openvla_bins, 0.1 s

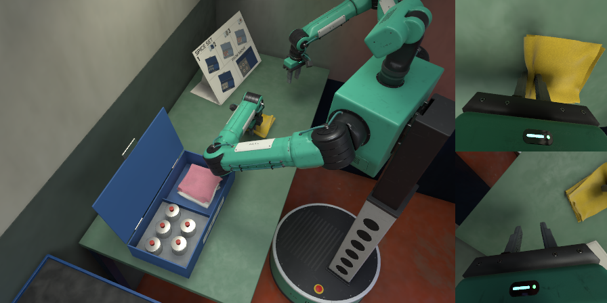R 306 -343 1694, 1 63 78, -79 48 -38, 38. L 118 -99 1700, 6 54 84, 48 -76 45, 18. Base. Camera 2135, -1 -62 -78

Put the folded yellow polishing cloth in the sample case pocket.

128 128 128 128 128 128 88 128 128 128 136 131 125 41 128 128 128
